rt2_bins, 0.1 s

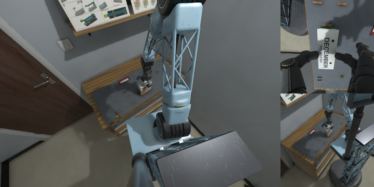R 537 -27 961, 0 0 -100, 95 32 0, 46, tips 0 -37 159, 30 98 176, 0 32 160, -30 100 175. Base. Camera 4 184 1736, 48 -14 -87, -28 -96 0

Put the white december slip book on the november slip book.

0 128 128 125 128 128 128 203 128 128 128 128 128 128 128 128 128 128 128 128 128 128 128
